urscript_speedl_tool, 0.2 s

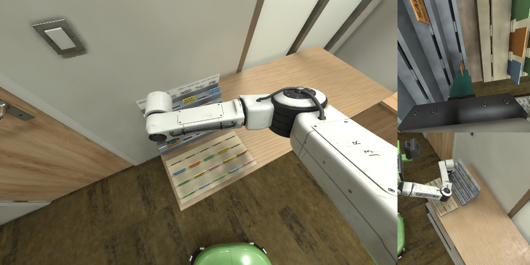R -116 535 247, 0 100 0, 44 -1 -90, 1. Base. Head -4 62. Camera 596, 0 88 47, 100 0 0

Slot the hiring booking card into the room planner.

speedl(in_tool([0.002, 0.000, 0.075, 0.00, 0.00, 0.00]), a=5)
rq_move(255)
set_base([0.000, 0.000, 0.00])
set_head([0.00, 0.00])
